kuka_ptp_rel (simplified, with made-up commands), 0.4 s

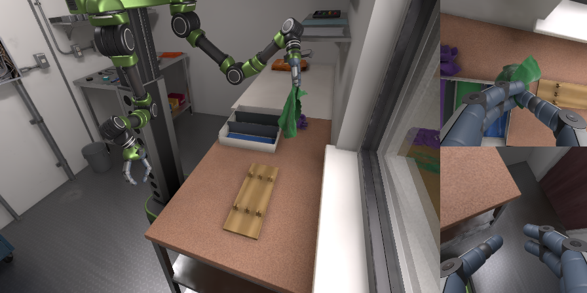R joints 61 -22 133 34 -108 41, 298 -449 140, 39 -42 -82, -24 -91 35, 26, tips 0 -22 145, 12 21 147, -12 21 147. L joints 7 45 91 44 -109 119, 705 218 384, 22 0 -98, 25 -97 6, 0, tips 0 11 143, 12 4 143, -12 -1 145. Torso joints 680. Base. Camera 996 -829 768, -48 67 -57, 84 54 -6

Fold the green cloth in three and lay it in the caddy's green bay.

R: GRIP(25.7)
L: PTP_REL {A1 -5.35, A2 -3.31, A3 6.10, A4 0.42, A5 -0.58, A6 -2.52}
